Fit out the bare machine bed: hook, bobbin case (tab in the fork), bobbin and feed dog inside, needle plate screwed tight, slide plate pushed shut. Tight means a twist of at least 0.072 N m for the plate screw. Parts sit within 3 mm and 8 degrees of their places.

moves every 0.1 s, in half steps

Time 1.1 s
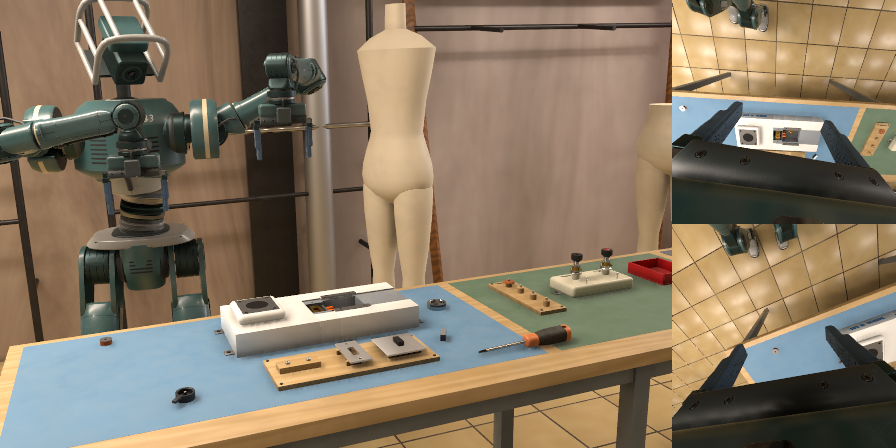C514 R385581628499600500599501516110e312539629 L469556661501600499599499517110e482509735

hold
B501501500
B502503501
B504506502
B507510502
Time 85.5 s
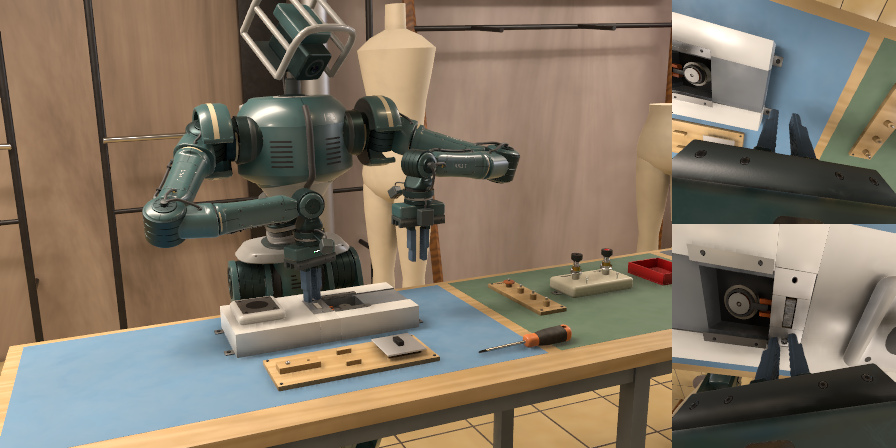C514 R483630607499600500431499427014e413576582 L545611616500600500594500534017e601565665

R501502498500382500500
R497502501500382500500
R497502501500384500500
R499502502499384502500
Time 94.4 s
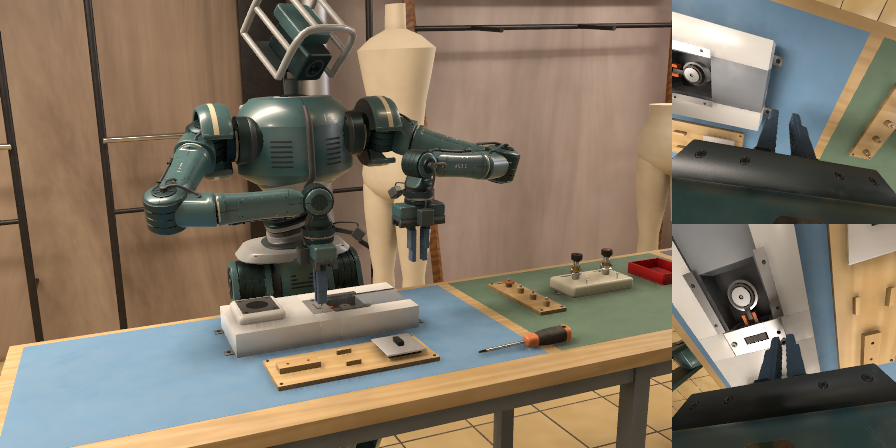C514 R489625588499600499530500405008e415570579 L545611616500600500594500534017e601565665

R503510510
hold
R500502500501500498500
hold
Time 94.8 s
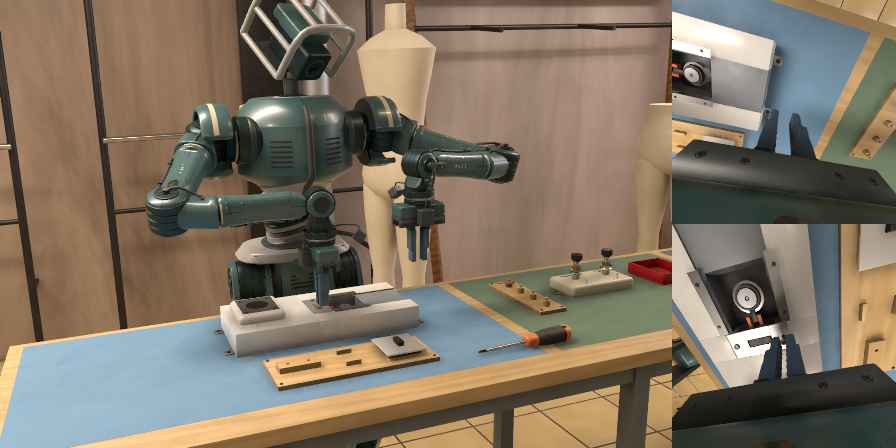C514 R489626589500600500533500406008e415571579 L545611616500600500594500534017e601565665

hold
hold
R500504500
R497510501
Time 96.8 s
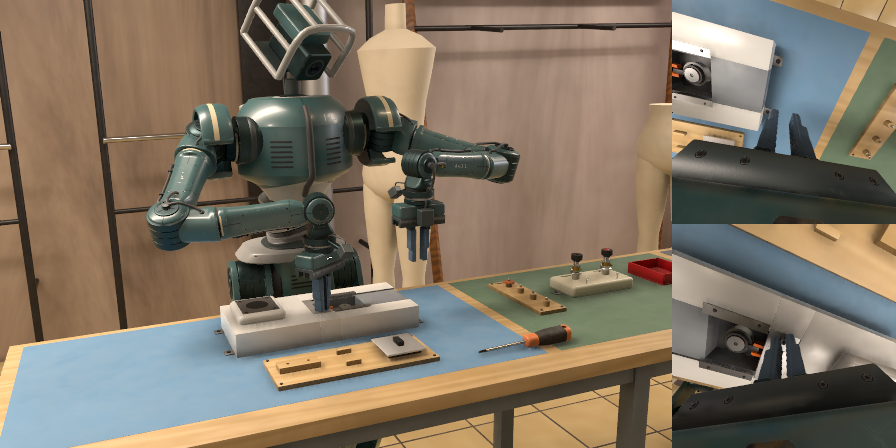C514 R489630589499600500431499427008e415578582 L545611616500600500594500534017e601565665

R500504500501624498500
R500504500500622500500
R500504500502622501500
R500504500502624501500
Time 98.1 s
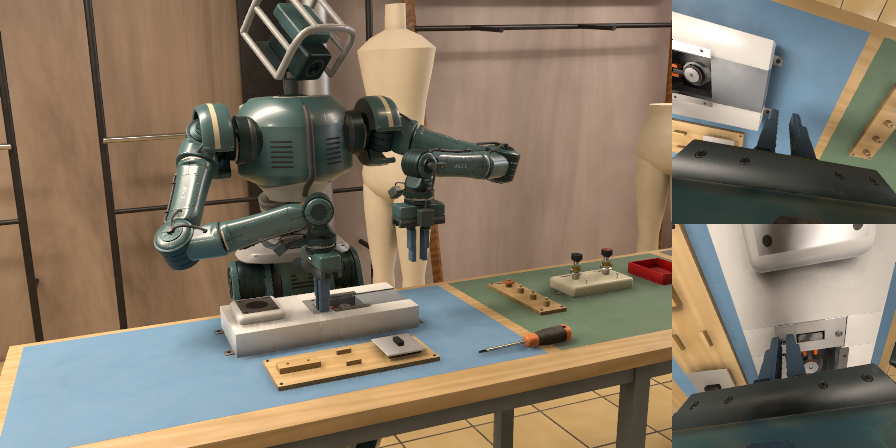C514 R489630589499600500460500592008e416591590 L545611616500600500594500534017e601565665

R500498500
R500500500500500500510
R500500500500500500506
hold
hold
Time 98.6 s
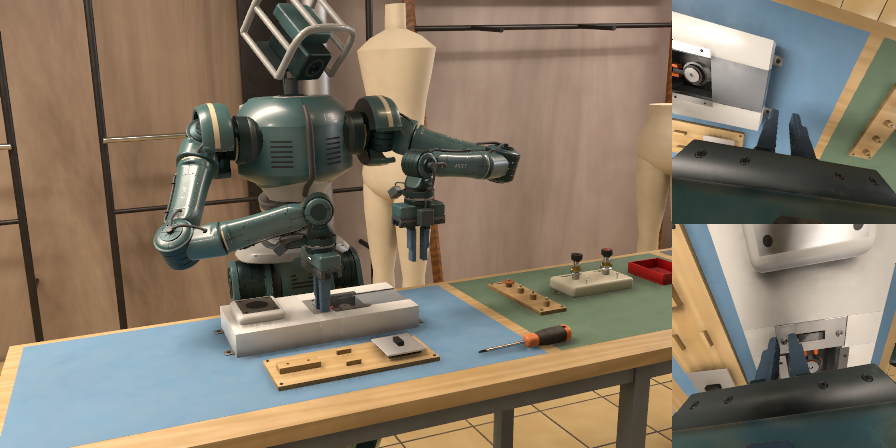C514 R489630589500600500460500592014e416591590 L545611616500600500594500534017e601565665

R500502500500492500500
R500502500500452500500
R499500502499408502500
R499498502499384502500
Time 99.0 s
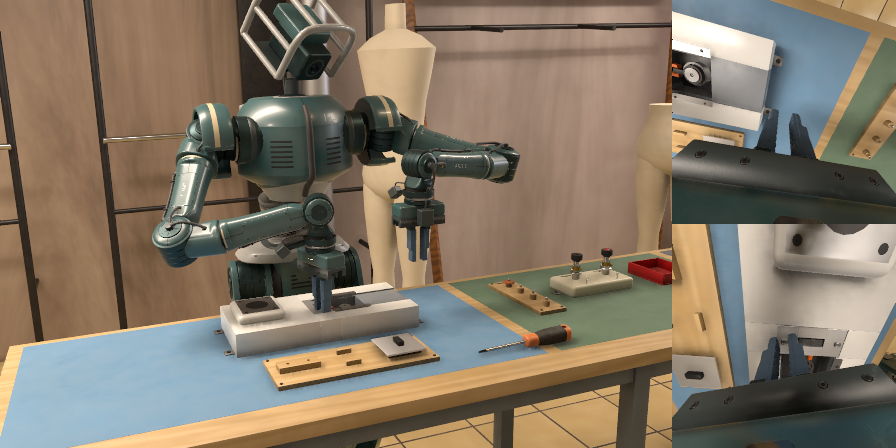C514 R489630589499600500432499573014e416588588 L545611616500600500594500534017e601565665

R499500502500380500500
R498500499500378500500
R498500499500378500500
R500500500500378500500
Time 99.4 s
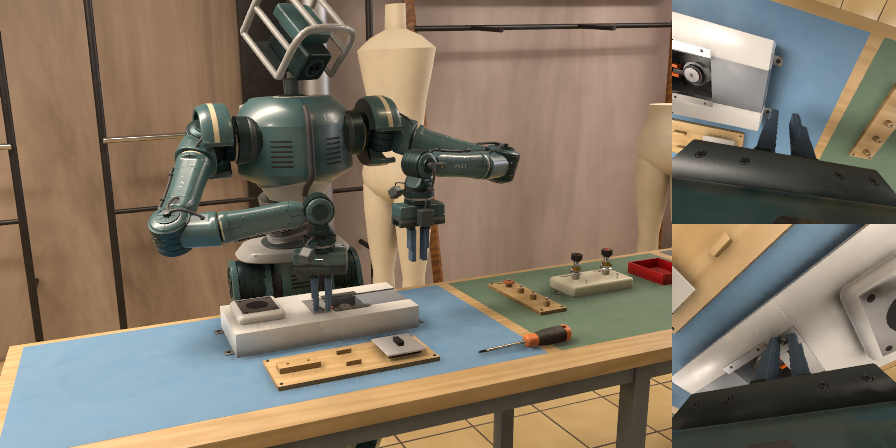C514 R489630589499600500400499495014e415581584 L545611616500600500594500534017e601565665

R500500500500378500500
R500500500500378500500
R498500499500378500500
R498500499500380500500
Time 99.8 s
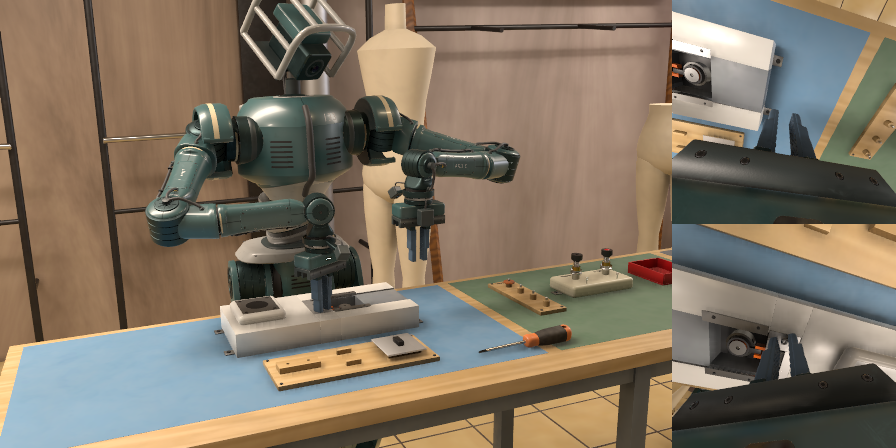C514 R489630589499600500440500420014e414575581 L545611616500600500594500534017e601565665

R500500500500380500500
R502500501500380500500
R503500499500378500500
R500500500500378500500
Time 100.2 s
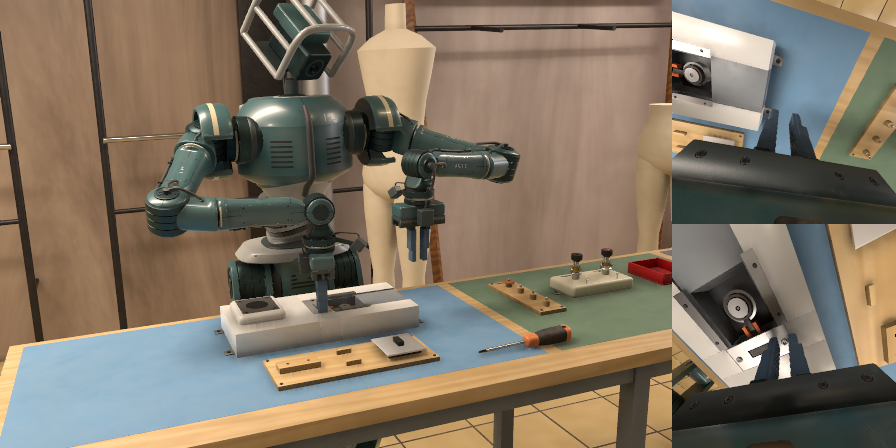C514 R489630589499600500523500403014e415570579 L545611616500600500594500534017e601565665

R500500500500378500500
R500500500500378500500
R500500500500378500500
R500500500500378500500
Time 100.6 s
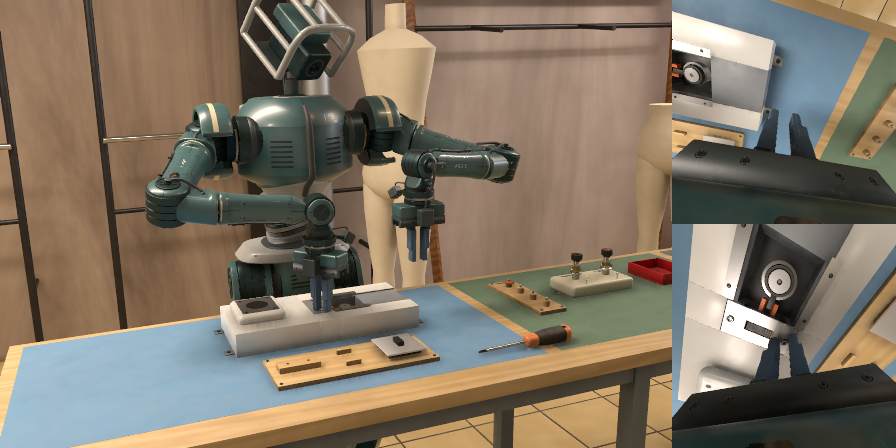C514 R489630589499600500584501446014e416565577 L545611616500600500594500534017e601565665

R500500500500380500500
R502500501500380500500
R500498500500378500500
R500500500500378500500
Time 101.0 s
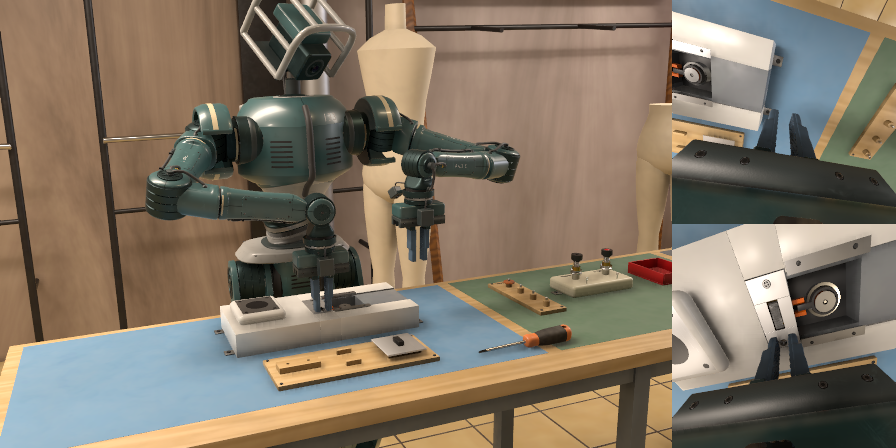C514 R489630589499600500591500541014e416561576 L545611616500600500594500534017e601565665

R500500500500378500500
R500500500500378500500
R500500500498386499486
R500500500498428499500
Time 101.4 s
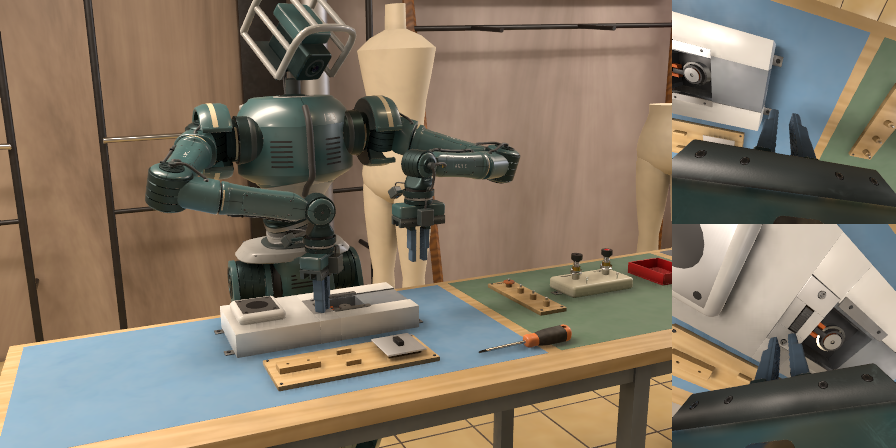C514 R489630589499600500529500596010e417558576 L545611616500600500594500534017e601565665

R500500500500472500500
hold
R501500503500508500500
R501500503500550500500
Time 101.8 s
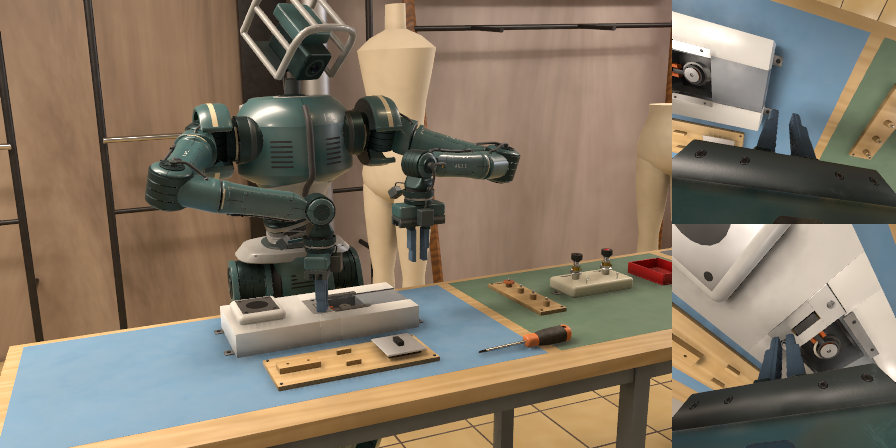C514 R489630589499600500518500598008e417557575 L545611616500600500594500534017e601565665

R501500503500596500500
R499500502500622500500e495514502
R500500500501626498500
R500500500503626499500
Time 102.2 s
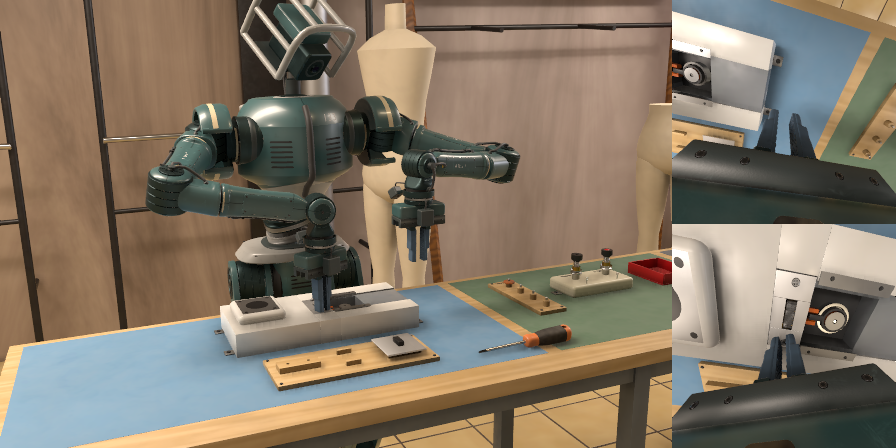C514 R489630589499600499581501558008e417560576 L545611616500600500594500534017e601565665

R500500500501626498500
R500500500500626500500
R500500500500626500500
R500500500500624500500
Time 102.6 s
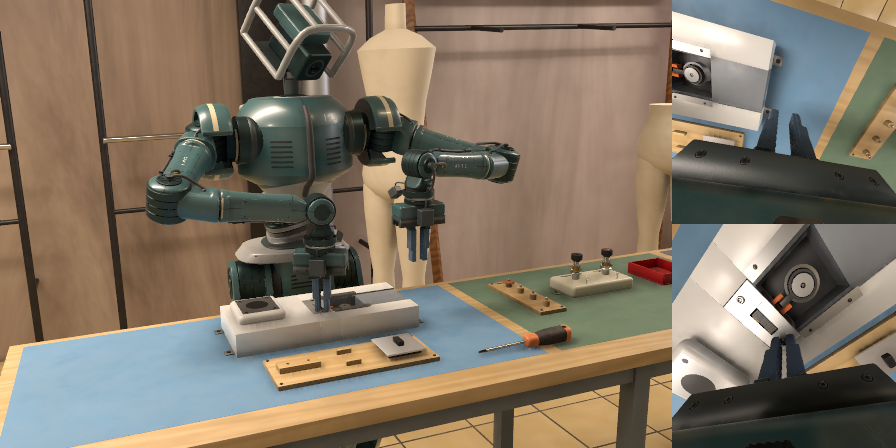C514 R489630589499600500596501471008e416565577 L545611616500600500594500534017e601565665

R500500500501624498500
R500500500501626498500
R500500500500626500500
R500500500500624500500
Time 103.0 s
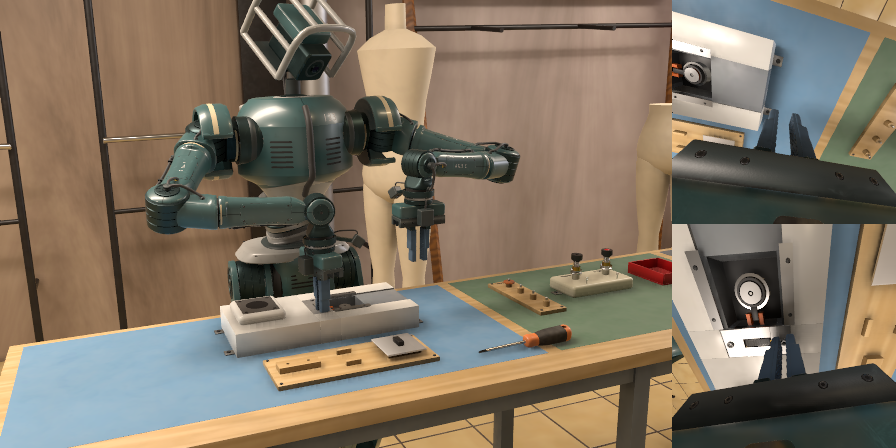C514 R489630589499600500537500407008e415570579 L545611616500600500594500534017e601565665

R500500500500624500500
R500500500500624500500
R500500500500626500500e499520508
R500500500500624500500
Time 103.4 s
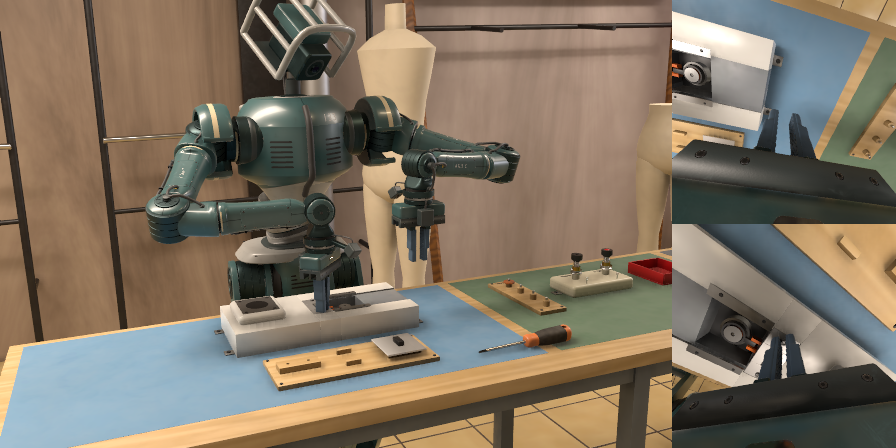C514 R489630589499600500450500413008e415575581 L545611616500600500594500534017e601565665

R500500500500624500500
R500500500501624498500
R500500500501624498500
R500500500500624500500
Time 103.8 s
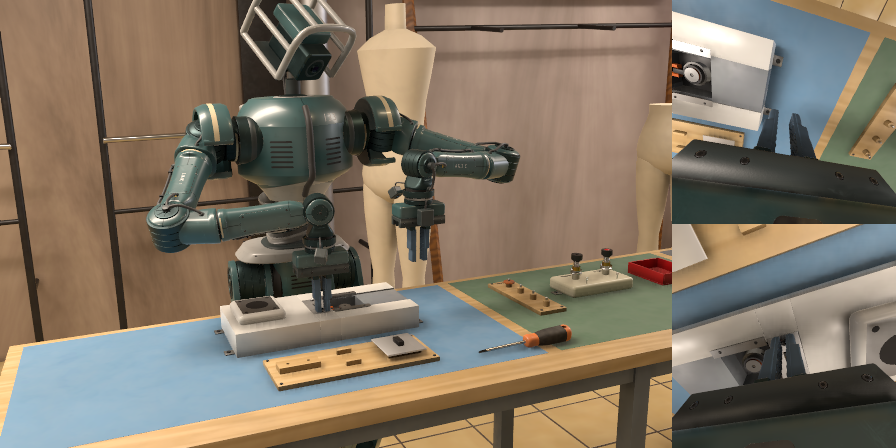C514 R489630589500600500401500484008e415580583 L545611616500600500594500534017e601565665

R500500500500626500500
R500500500500626500500
R500500500500626500500
R500500500501624498500
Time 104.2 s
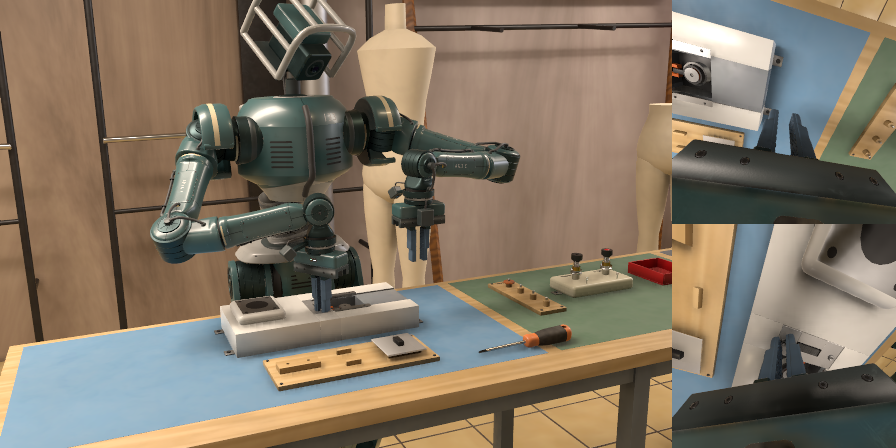C514 R489630589499600500427499568008e415587587 L545611616500600500594500534017e601565665

R500500500501616498500
R500500500500574500500
R500500500500530500500
hold
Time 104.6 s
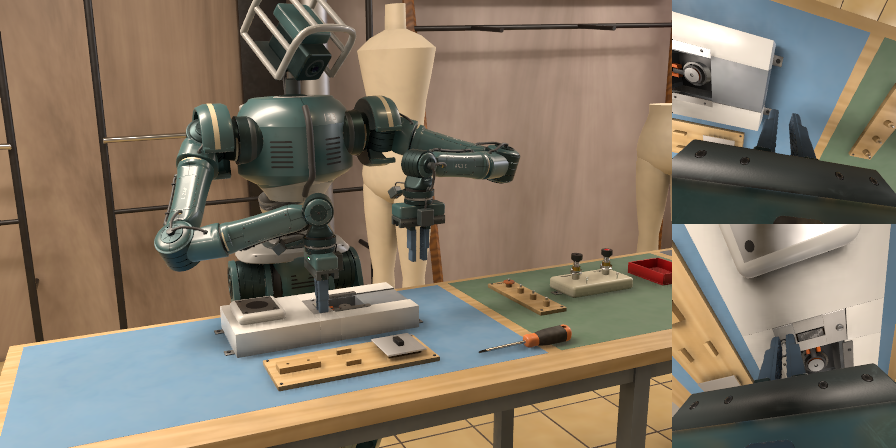C514 R489630589499600500473500596008e416592591 L545611616500600500594500534017e601565665

hold
R500500500500498500510
R500500500500498500506
hold
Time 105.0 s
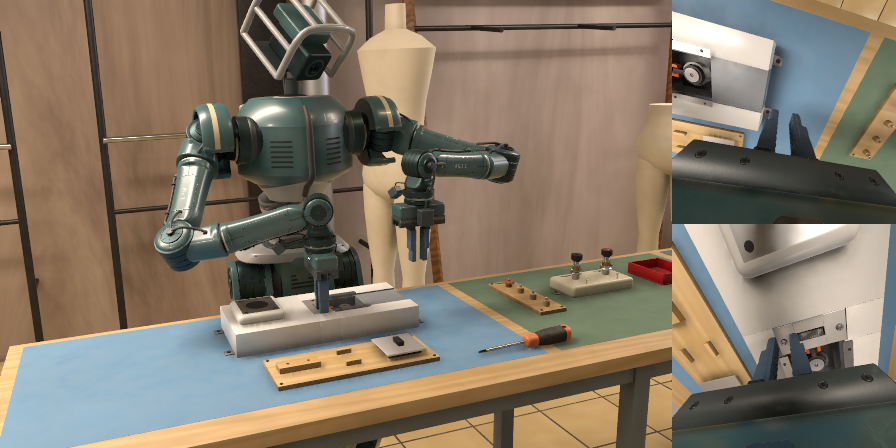C514 R489630589499600500473500596018e416592591 L545611616500600500594500534017e601565665

hold
R500500500500492500500
R500500500500450500500
R500500500500404500500
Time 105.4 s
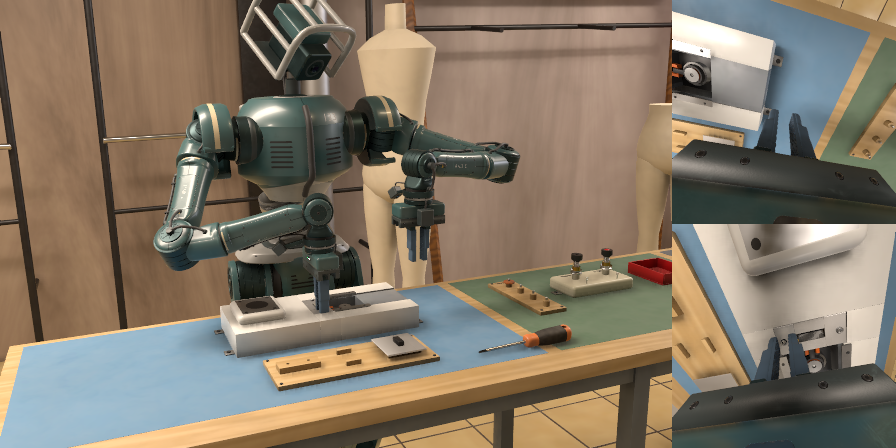C514 R489630589500600500460500592014e416591590 L545611616500600500594500534017e601565665

R500500500499382502500
R500500500499378502500
R500500500500376500500
R500500500500374500500
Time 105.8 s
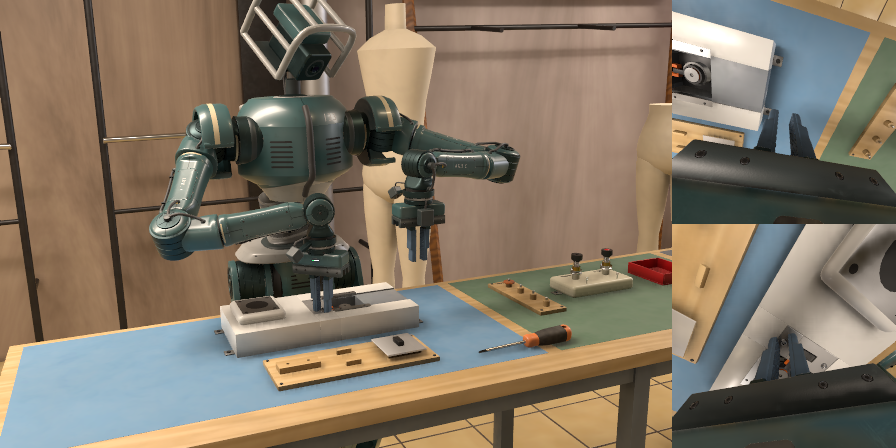C514 R489630589499600500408499539014e415584585 L545611616500600500594500534017e601565665

R500500500500374500500
R500500500500376500500
R500500500500376500500
R500500500500376500500
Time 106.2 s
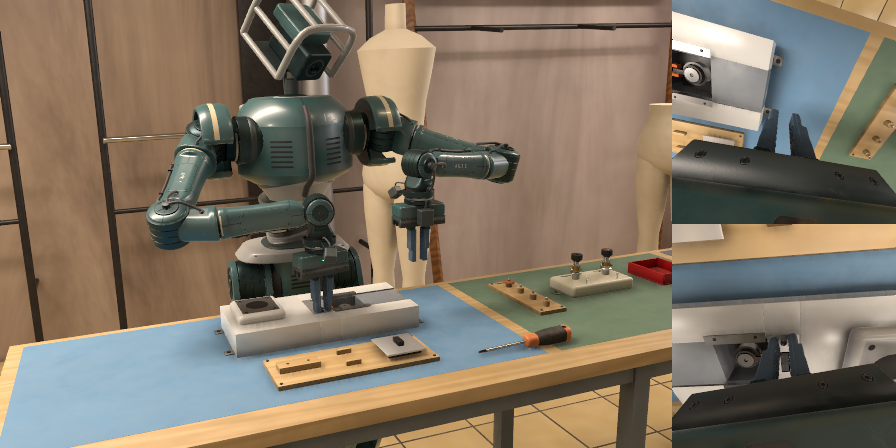C514 R489630589499600500418500443014e415577582 L545611616500600500594500534017e601565665

R499500502500376500500
R500500500500376500500
R500500500500376500500
R500500500500376500500
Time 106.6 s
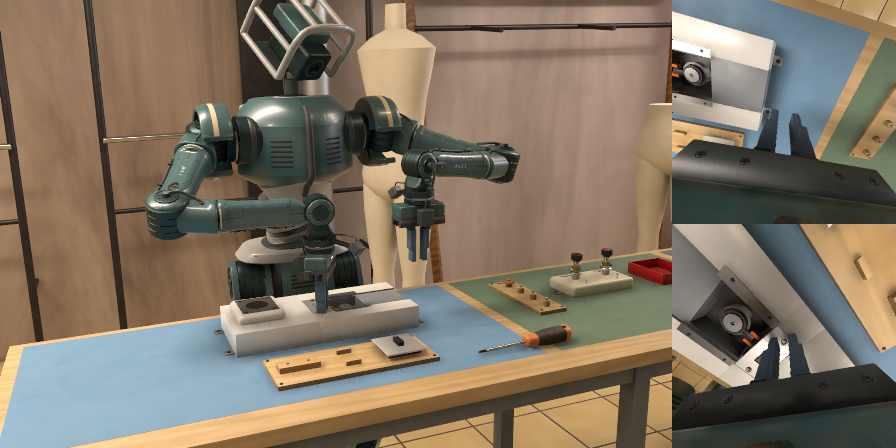C514 R489630589499600500494500400014e415572580 L545611616500600500594500534017e601565665

R500500500500376500500
R500498500500374500500
R500500500500376500500
R500500500500374500500
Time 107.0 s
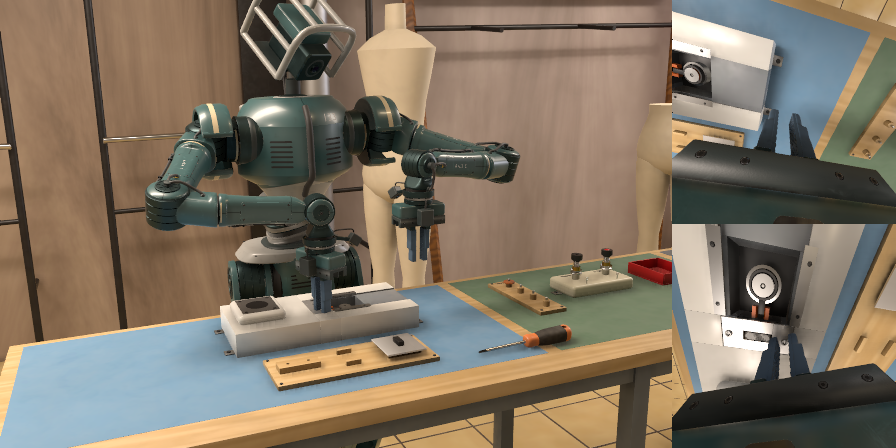C514 R489630589499600500574501433014e415567578 L545611616500600500594500534017e601565665

R502500501500376500500
R502500501500374500500
R500500500500376500500
R498500499498376499500
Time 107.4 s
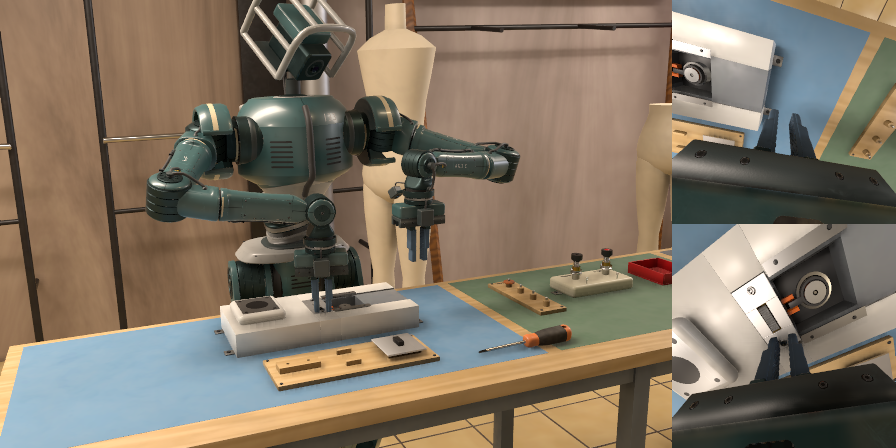C514 R489630589499600500599501517014e416562577 L545611616500600500594500534017e601565665

R499500502500376500500
R500500500500374500500
R502500501500376500500
R500500500500384500486
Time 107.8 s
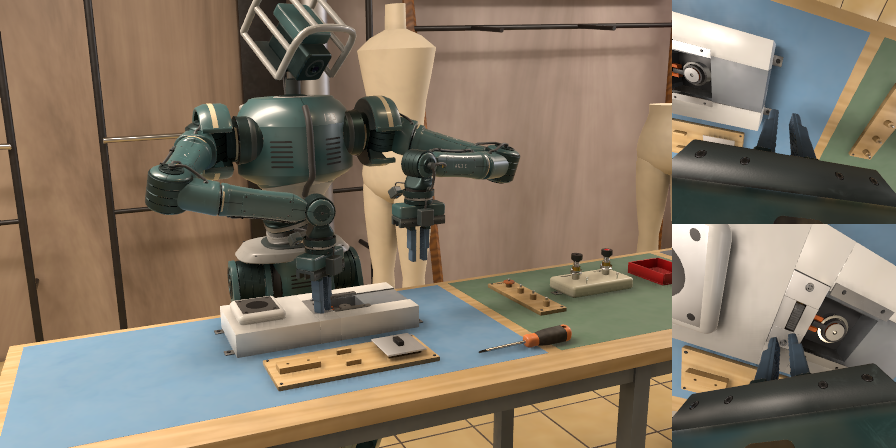C514 R489630589500600500558500582014e417558576 L545611616500600500594500534017e601565665

R500500500500424500500
hold
hold
R499500502500508500500
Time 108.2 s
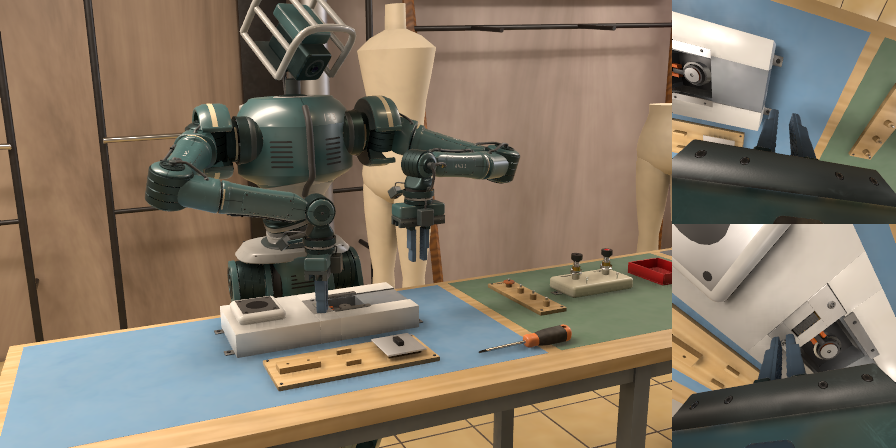C514 R489630589499600500517500599008e417557575 L545611616500600500594500534017e601565665

R499500502500550500500
R499500502500596500500e499508502
R501500503500620500500
R502500501500624500500
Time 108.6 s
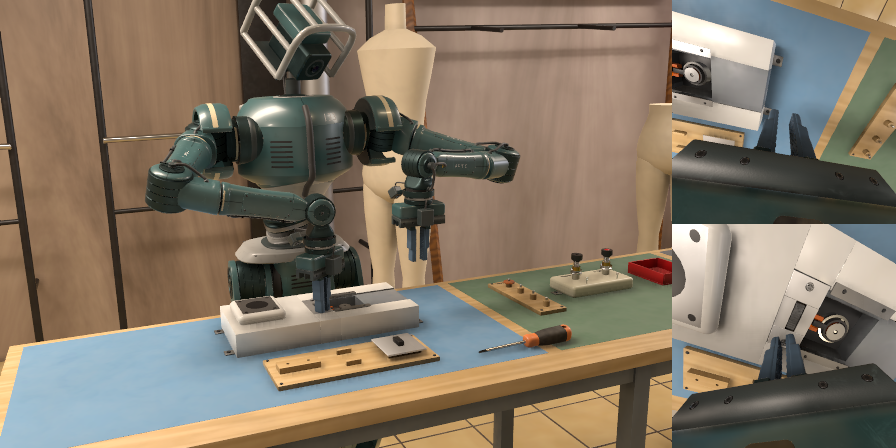C514 R489630589499600500567501574008e417559576 L545611616500600500594500534017e601565665

R500500500500624500500
R500500500501626498500
R500500500501626498500
R500500500501624498500
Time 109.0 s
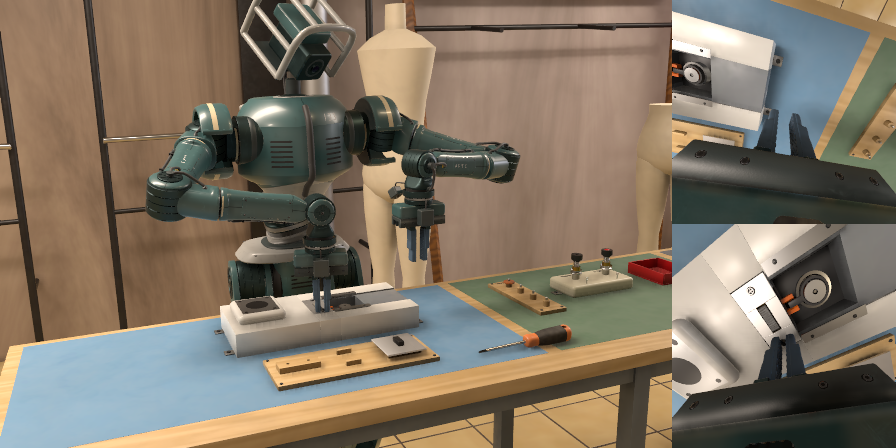C514 R489630589499600500600501493008e416563577 L545611616500600500594500534017e601565665

R500500500501624498500
R500500500500624500500
R500500500500624500500
R500500500500624500500
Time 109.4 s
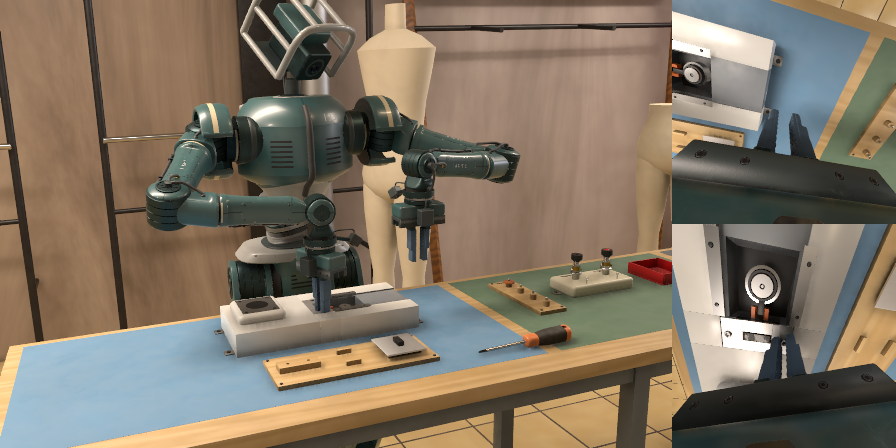C514 R489630589499600500558500418008e415568578 L545611616500600500594500534017e601565665

R500500500501626498500
R500500500501626498500
R500500500500624500500
R500500500500624500500
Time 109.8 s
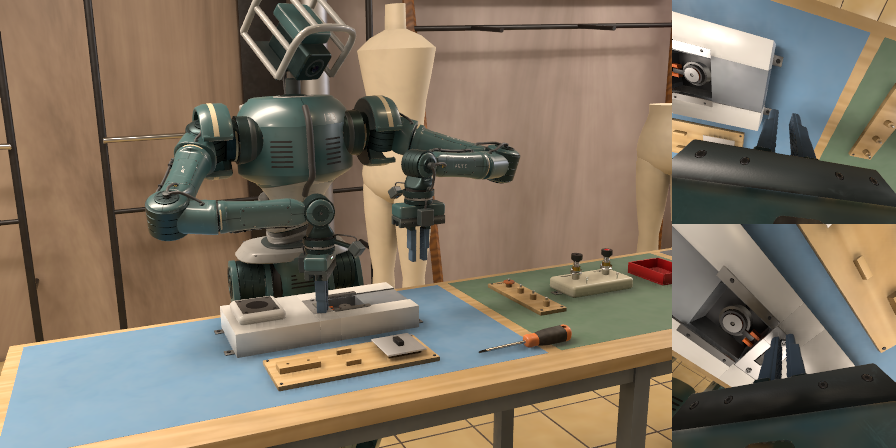C514 R489630589499600500471500404008e415573580 L545611616500600500594500534017e601565665

R500500500500626500500e499520508
R500500500501624498500
R500500500501626498500
R500500500500624500500
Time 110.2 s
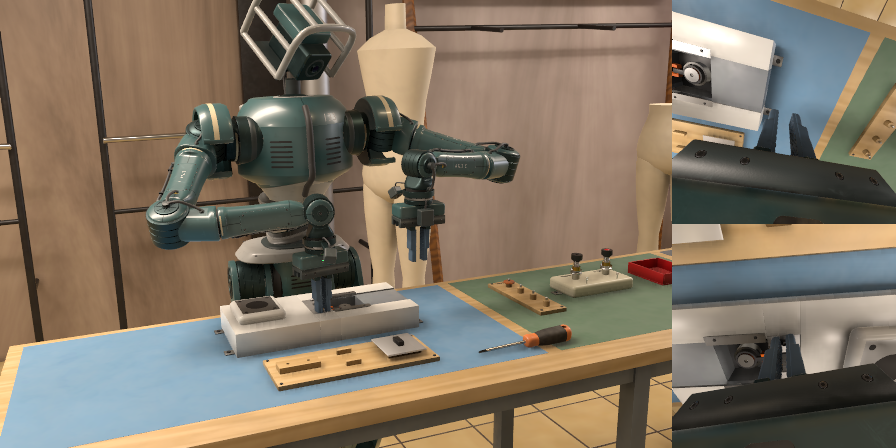C514 R489630589500600500407500463008e414578583 L545611616500600500594500534017e601565665

R500500500500624500500
R500500500501624498500
R500500500501626498500
R500500500501624498500
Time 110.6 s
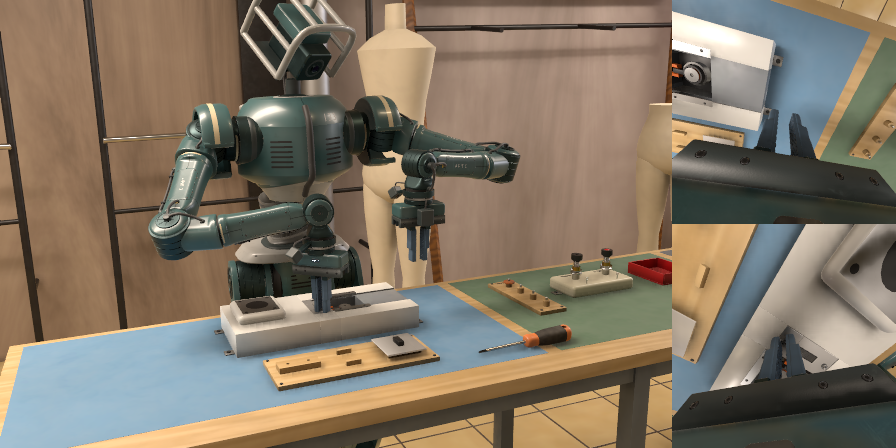C514 R489631589500600500413500550008e415585586 L545611616500600500594500534017e601565665

R500500500502624501500
R500500500502616501500
R500500500500576500500
R500500500500530500500
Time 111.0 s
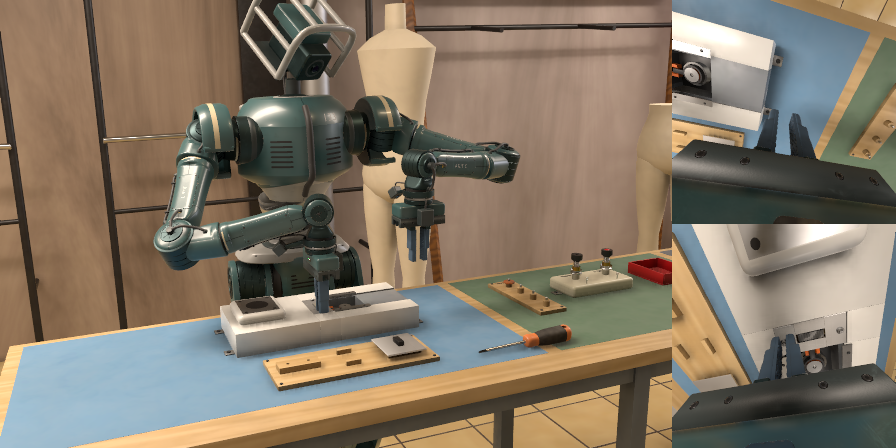C514 R489631589499600500468499595008e416591590 L545611616500600500594500534017e601565665

hold
hold
R500500500500498500510
R500500500500498500506
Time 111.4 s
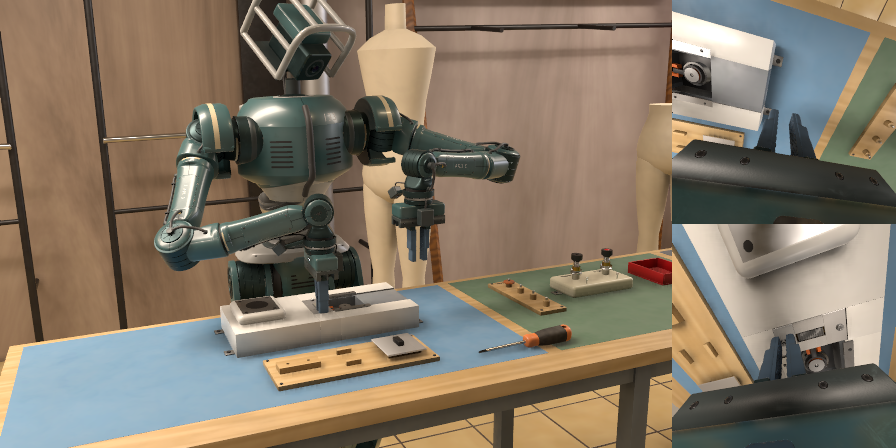C514 R489631589499600500474500597008e416591590 L545611616500600500594500534017e601565665

hold
hold
R500500500500492500500
R500500500500450500500
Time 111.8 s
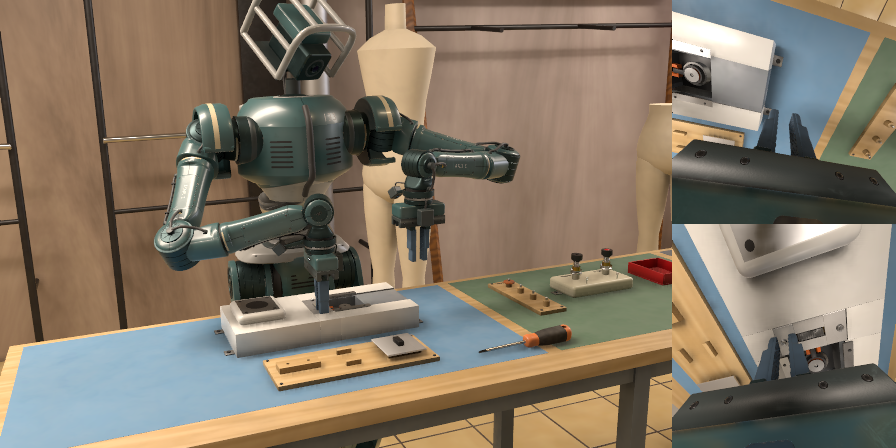C514 R489631589499600500471500596014e416591590 L545611616500600500594500534017e601565665

R500500500500406500500
R500500500500382500500
R500500500500376500500
R500500500500374500500
